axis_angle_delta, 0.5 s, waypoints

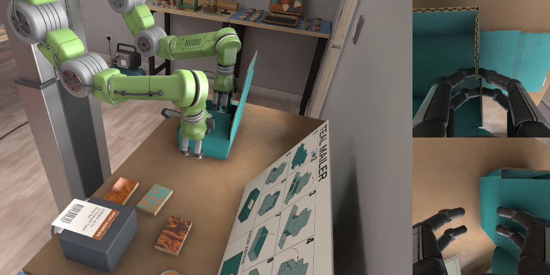R 486 -128 80, -3 45 -89, -6 89 45, 52, tips 18 -34 134, 18 33 134, -18 33 134, -18 -35 134. L 481 142 43, 4 -1 -100, 0 100 -1, 0, tips 19 0 141, 18 -14 144, -18 -7 134, -18 7 135. Base. Camera 709 -793 593, -24 78 -58, 94 33 6

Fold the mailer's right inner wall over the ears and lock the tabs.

right position: -0.1 5.7 -1.1; rotation: 0.97 -0.25 -0.04 0.6; gripper: 5.4; thumb: 0.0 0.0 0.0; index: 0.0 0.2 0.0; middle: 0.0 0.2 0.0; ring: 0.0 0.0 0.0
left position: -0.2 0.0 -0.5; rotation: 0.18 0.94 -0.30 0.3; thumb: 0.0 -1.4 -0.9; index: 0.0 1.6 -0.6; middle: 0.0 1.0 -0.5; ring: 0.0 -1.1 -0.5
base: 0.0 0.0 0.0
